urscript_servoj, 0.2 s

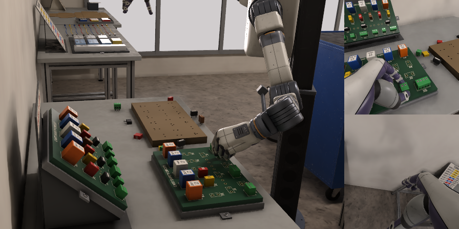R joints 114 27 -97 92 -103 78 -112, 614 -64 327, 0 0 -100, 100 0 0, 96, tips 15 -12 123, 21 106 124, 4 106 125, -13 107 122, -28 104 102. L joints -19 41 87 63 72 -100 -37, 176 718 47, 26 -47 -84, -91 -41 -5, 5, tips 16 -32 124, 16 -60 125, 7 -45 62, -10 -43 56, -22 -42 50. Torso joints 727. Base. Camera 149 1815 554, 14 -93 -35, -99 -17 4
servoj([1.9873, 0.4656, -1.6942, 1.6111, -1.7891, 1.3569, -1.9591]) # right
rq_move(0) # right
set_thumb([0.015, -0.012, 0.123]) # right
set_index([0.021, 0.106, 0.124]) # right
set_middle([0.004, 0.106, 0.125]) # right
set_ring([-0.013, 0.107, 0.122]) # right
set_little([-0.028, 0.104, 0.102]) # right
servoj([-0.3309, 0.7198, 1.5205, 1.1078, 1.2633, -1.7475, -0.6446]) # left
rq_move(241) # left
set_thumb([0.016, -0.032, 0.124]) # left
set_index([0.016, -0.060, 0.125]) # left
set_middle([0.007, -0.045, 0.062]) # left
set_ring([-0.010, -0.043, 0.056]) # left
set_little([-0.022, -0.042, 0.050]) # left
set_torso([0.727])
set_base([0.000, 0.000, 0.0000])

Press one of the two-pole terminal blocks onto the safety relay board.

servoj([-0.3302, 0.7187, 1.5193, 1.1059, 1.2626, -1.7454, -0.6481]) # left
rq_move(255) # left
set_thumb([0.017, -0.045, 0.119]) # left
set_index([0.018, -0.047, 0.121]) # left
set_middle([0.007, -0.045, 0.063]) # left
set_ring([-0.010, -0.044, 0.056]) # left
set_base([0.000, 0.000, 0.0001])
